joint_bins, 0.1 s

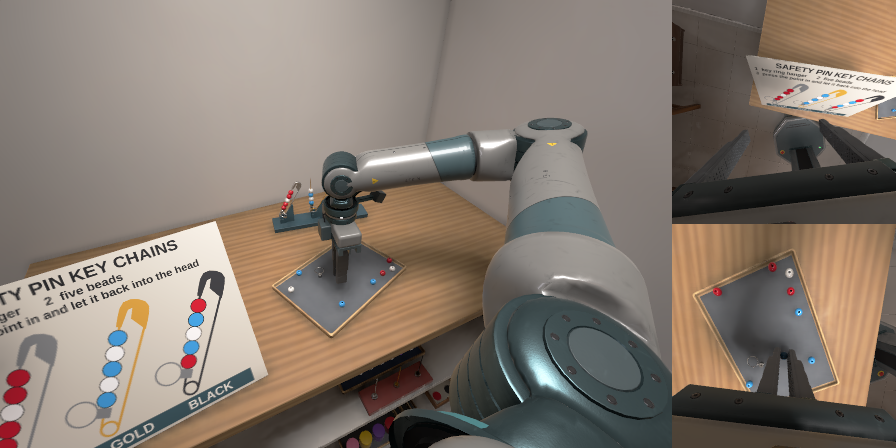R joints 97 79 -107 121 -94 80 -16, 455 -456 865, 0 0 -100, -85 52 0, 14. L joints 121 28 -91 104 -60 96 -103, 514 94 1172, 0 0 -100, 0 -100 0, 128. Torso joints 663. Base. Head -48 37. Camera 114 -66 1403, 54 -59 -60, -74 -67 0

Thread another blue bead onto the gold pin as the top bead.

135 126 132 120 135 136 122 22 128 128 128 128 128 128 128 255 128 128 128 128 128 128
